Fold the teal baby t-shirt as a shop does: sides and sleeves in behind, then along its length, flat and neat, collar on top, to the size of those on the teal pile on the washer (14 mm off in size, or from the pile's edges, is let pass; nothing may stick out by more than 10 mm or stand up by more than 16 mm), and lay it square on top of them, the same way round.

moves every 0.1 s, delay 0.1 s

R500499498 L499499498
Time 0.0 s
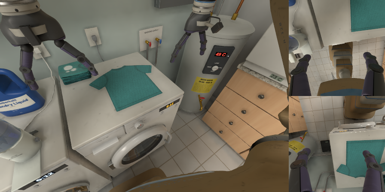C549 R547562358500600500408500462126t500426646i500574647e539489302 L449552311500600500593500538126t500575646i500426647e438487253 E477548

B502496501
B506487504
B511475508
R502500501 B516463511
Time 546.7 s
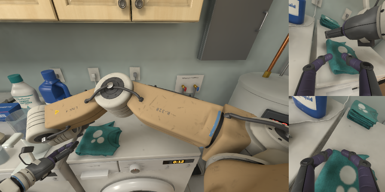C533 R429607356482564575589479539020t500481646i500518647e488537313 L427609328534524591586453480020t500519646i500482647e417603212 E455531

hold
hold
hold
L501498499 B500500499
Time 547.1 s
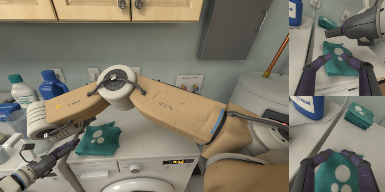C533 R431605356483564575590479539020t500481646i500518647e488536313 L428607328534524591586453480020t500519646i500482647e417603212 E455531

B499497490
B498492474
B497488456
B496484442
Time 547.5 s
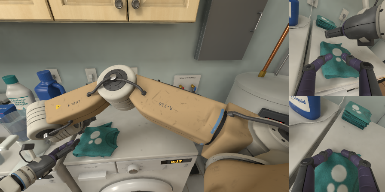C533 R431605356483564575590478539020t500481646i500518647e489536313 L428607328534524591586453480020t500519646i500482647e418603213 E455531

B495482437
B495482437
B495484442
B496487455
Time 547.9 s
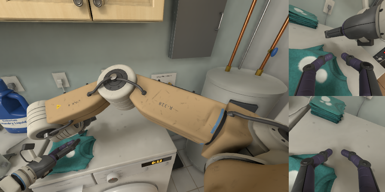C533 R431605356482564575590479539020t500481646i500518647e491536313 L428607328534524591586453480020t500519646i500482647e417603214 E455531

B498492473
hold
hold
hold
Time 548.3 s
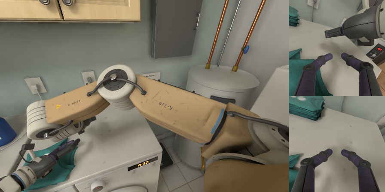C533 R431605356482564575590479539020t500481646i500518647e488536312 L428607328534524591586453480020t500519646i500482647e417603212 E455531

hold
hold
E507501
E529503
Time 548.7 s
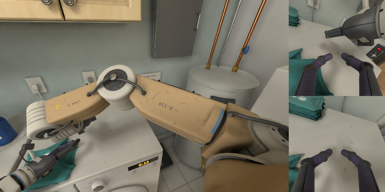C533 R431605356483564575590479539020t500481646i500518647e488536313 L428607328534524591586453480020t500519646i500482647e417603212 E455531

E562507
E593511
E612513
E610512
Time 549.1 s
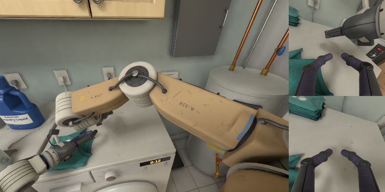C534 R466605369502564577597479515020t500481646i500518647e510535313 L456606343556524579578453459020t500519646i500482647e416602234 E470533

E588510
E554506
hold
hold
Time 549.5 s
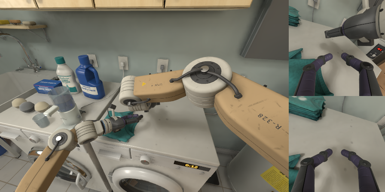C537 R515604373528564572596479482020t500481646i500518647e538534305 L497605352579524556560453435020t500519646i500482647e423601262 E490535

hold
hold
hold
hold
R502500499500494502500 L500499500500498503500
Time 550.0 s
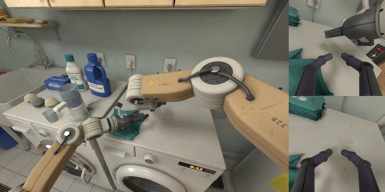C537 R520604372530564571595479479020t500481646i500518647e541534304 L501605352581524553558453433020t500519646i500482647e424601265 E491536

R502501500500488504500 L500500501499496506500
R504501500500486505500 L501501502499495507500
R503501500500486506500i500501500 L501501502499495507500
R503501500500486506500 L500501502498495507500
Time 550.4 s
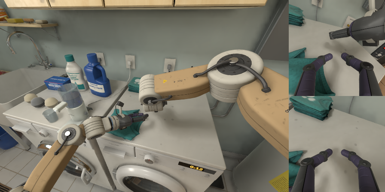C537 R520605373515565574598484494020t500481646i500518647e550531307 L501606353576531557565457437020t500519646i500482647e425601265 E491536

R503501500500486505500t500499500 L500500502499495507500
R503501500500486505500 L500500502499495507500
R502501500500485505500i500501500 L499500502499495507500i500499500
R502501501500485506500 L499500502499495506500
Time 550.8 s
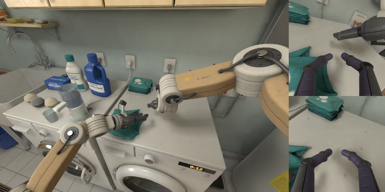C537 R520606373493565575598492516022t500480646i500519647e569528309 L500607354567540562574464443020t500519646i500482647e426601266 E491536

R502502500500485506500t500499500 L500500502499495507500
R502502500500485506500 L500501502499495507500
R502502500500485505500i500501500 L500501502498495507500t500501500
R502502501500485505500 L499500502498495507500
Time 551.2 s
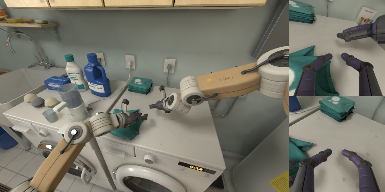C537 R520607374475564573594498534024t500479646i500520647e580529308 L500608356560546565580470448021t500519646i500481647e428600267 E491536

R502502501500485506500t500499500 L499500502499495507500
R502501501500485506500 L499501502499495507500
R502501501500485506500i500501500 L499501502499494507500i500499500
R502501501500485505500 L499500502499494507500
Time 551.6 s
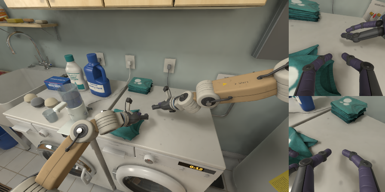C537 R520608375454561564584506555026t500478646i500521647e594533306 L499610357548554569587478456022t500520646i500481647e430598269 E491536

R502502502501485505500t500499500 L499500502499495506500
R501502502501485506500 L499501502499495506500
R501502501500486506500i500501500 L499501502499495507500t500501500
R501501501500486505500 L499500502499495507500
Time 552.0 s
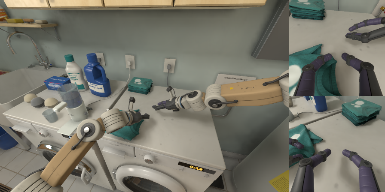C537 R521610375437557553570511571027t500478646i500521647e599538304 L499611359538559571592486463023t500520646i500480647e432596271 E491536

R501502501500486505500t500499500 L499500502499495507500
R501502501500485505500 L499500502499495507500
R501501501500485505500i500501500 L499501502499495507500i500499500
R500501501501486505500 L499501502499495507500
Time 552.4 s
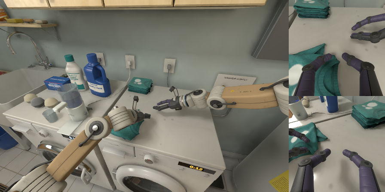C537 R521611376425553540555515582029t500477646i500522647e599543304 L499611360528563572595494469024t500521646i500480647e434593273 E491536

R500501501501487505500 L499500501499495506500
R500501500500492503500 L499499500499497504500
hold
R499498498
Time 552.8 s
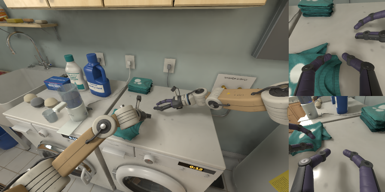C537 R521612376417548529541517589030t500477646i500523647e595549305 L498612361519566573596500474024t500521646i500479647e437590276 E491536

hold
L499499499t500502500i500499500
L499501500
L499503500500501501500t500501500
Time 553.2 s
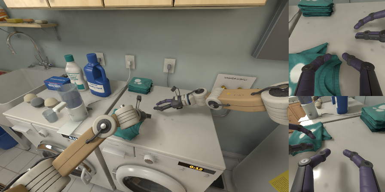C537 R521612376417548529541518589030t500477646i500523647e596549306 L498613361519566573596500474026t500522646i500479647e437590276 E491536

L499504499
L499504499501502501500
L499505500
L499504500501501501500
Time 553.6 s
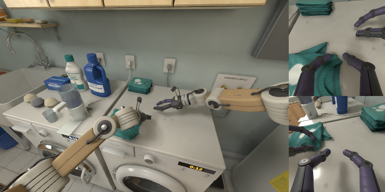C537 R521612376417548529541518589030t500477646i500523647e596549306 L498615361520566573596502472027t500522646i500478647e436590276 E491536

L499504500
L500504499
L499504499
L499505499
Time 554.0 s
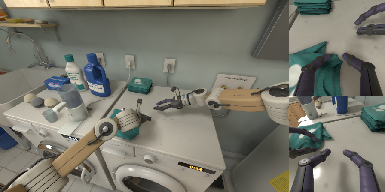C537 R521612376417548529541518589030t500477646i500523647e596549306 L498617362520566573596503471027t500522646i500478647e436590276 E491536

L499505499
L500505499
L500504499
L499503499e500497503
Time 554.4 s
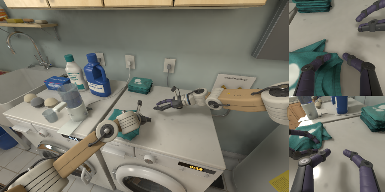C537 R521612376417548529541518589030t500477646i500523647e596549306 L498620362520566573596503471027t500522646i500478647e436590276 E491536

L499501499
L499500499
L500500498
L499501498
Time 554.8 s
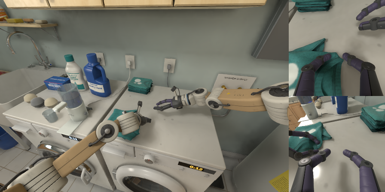C537 R521611376417548529541518589030t500477646i500523647e596549306 L499621362520566573596503471027t500522646i500478647e435590276 E491536

L499500499
hold
L500498499
hold
hold
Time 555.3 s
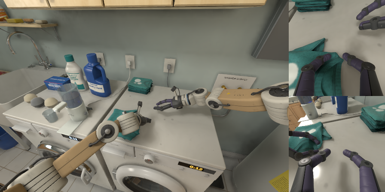C537 R521611376417548529541518589030t500477646i500523647e596549306 L499621362520566573596503471027t500522646i500478647e435590276 E491536

L499499498
hold
hold
L498499500500501501500t500497499i500504499
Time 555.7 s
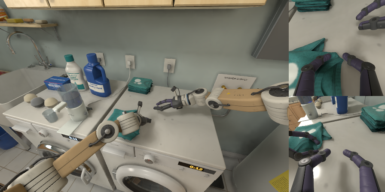C537 R521611376417548529541518589030t500477646i500523647e596549306 L499621362520566573596503471027t500522646i500478647e435590276 E491536

L497499500500501503500t500493498i500509497
L497499500t500497499i500505499
L498499499t500491497i500514495
Lt500486494i500521491
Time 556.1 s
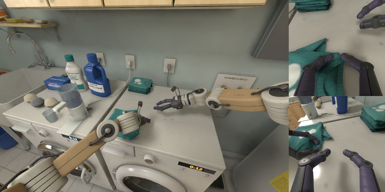C537 R521611376417548529541518589030t500477646i500523647e596549306 L498621363518566573595506471016t500517645i500484645e435589276 E491536

Lt500485494i500522490
L499498499t500490497i500513495
Lt500493499i500508498
L498498499i500507498
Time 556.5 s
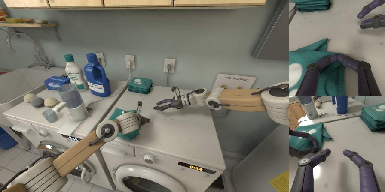C537 R521611376417548529541518589030t500477646i500523647e596549306 L498621363519566573595506471000t500508642i500496641e435589276 E491536

Lt500492497i500510496
L498498499t500487494i500517491
L498498499t500487494i500518491
Lt500501503i500497504
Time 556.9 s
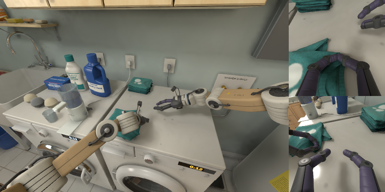C537 R521611376417548529541518589030t500477646i500523647e596549306 L497621363519566573595506471000t500507643i500496642e435589276 E491536

L498498498t500501503
Lt500498502i500499503
Lt500495500i500503501
Lt500494499i500504500
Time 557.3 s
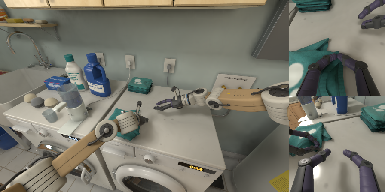C537 R521611376417548529541518589030t500477646i500523647e596549306 L497621363519566573595506471000t500508647i500493647e435589276 E491536

Lt500493499i500506500
Lt500495498i500506498
L499496499500504500500t500487494i500518491
L498493498500510500500t500480489i500528484
L498491498500511500500t500484491i500523487
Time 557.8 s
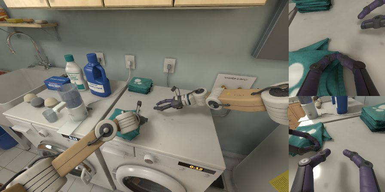C537 R521611376417548529541518589030t500477646i500523647e596549306 L497620363520566572595506469000t500506647i500494648e434590276 E491536

L498491497t500492495i500514493
L499493497t500508499i500494498
L499497497t500514500i500488500
L498500497t500510500i500489500
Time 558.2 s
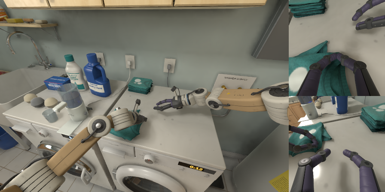C537 R521611376417548529541518589030t500477646i500523647e596549306 L497618362527566570591506460000t500509646i500493646e433590276 E491536

L498501497t500510500i500488500
L499502497i500493500
L499504498i500495500
L499504498
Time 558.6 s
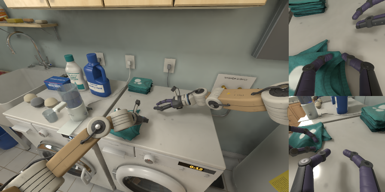C537 R521611376417548529541518589030t500477646i500523647e596549306 L497619361527566570591506460023t500521646i500481646e432591275 E491536

L499503498
L499502498
L499501499
L499501499
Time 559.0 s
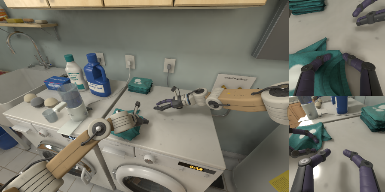C537 R521611376417548529541518589030t500477646i500523647e596549306 L496621361527566570591506460027t500522646i500478647e432592275 E491536

hold
L499501499
hold
hold
L498501499500499499500i500501500
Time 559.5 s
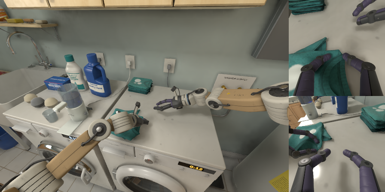C537 R521611376417548529541517589030t500477646i500523647e596549306 L497621361527566570591506460027t500522646i500478646e432592275 E491536

L498502499500498498500t500493498i500510497
Lt500486495i500520492
Lt500481492i500527488
Lt500486494i500521491
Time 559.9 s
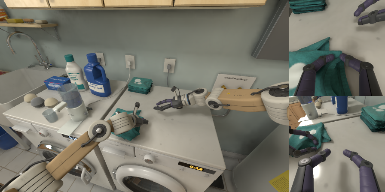C537 R521612376417548529541518589030t500477646i500523647e596549306 L496622361527566571592504461000t500509641i500495640e432592274 E491536

L499499499t500495499i500508498
Lt500498501i500502501
Lt500499501i500501502
Lt500498500
L498500499t500498500
Lt500499501i500499501
Lt500500501i500498502
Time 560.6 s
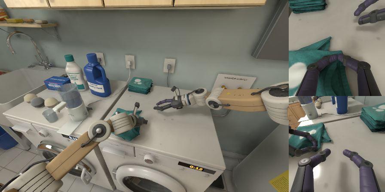C537 R521611376417548529541518589030t500477646i500523647e596549306 L496621361527565571592504461000t500509644i500495643e431592274 E491536

Lt500501501i500497502
Li500497502
Lt500502501i500496502
L499500500i500496502
L498497500i500496502
L498493500499501501500t500503502i500496502
L499490500498505501500t500503501i500496501
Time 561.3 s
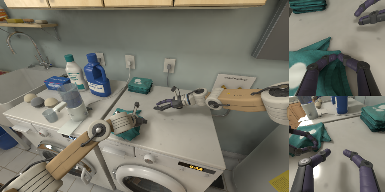C537 R521612376417548529541518589030t500477646i500523647e596549306 L496621361527566570592504461001t500510645i500492645e432592274 E491536

L499487500497510500500t500505501i500494501
L499487500497512500500t500506501i500493501e502489508
L499488500497513500500t500506501i500493501
L499488500497513500500t500505500i500495500
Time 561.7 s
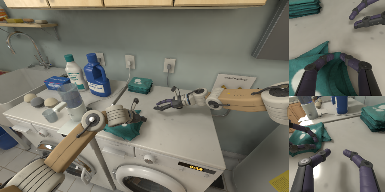C537 R521611376417548529541518589030t500477646i500523647e596549306 L496616362537569563585503447016t500517646i500484647e433589277 E491536

L499488500497512500500t500504500i500495500
L499487500497512500500t500503500
L500488500496512500500
L500492499497508500500
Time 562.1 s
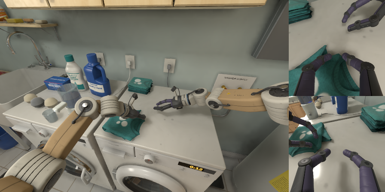C537 R521612376417548529541518589030t500477646i500523647e596549305 L496612362547571552574501433025t500521646i500479647e434582281 E491536

hold
hold
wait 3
L498498498
hold
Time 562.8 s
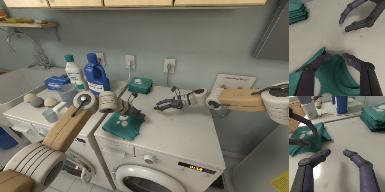C537 R521612376417548529541518589030t500477646i500523647e596549305 L496611362548572550572500431026t500522646i500479647e434580282 E491536

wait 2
L498499498
L496499498 B500501497
L494498497500499500500 B501502493
L492498496500498500500 B502502490
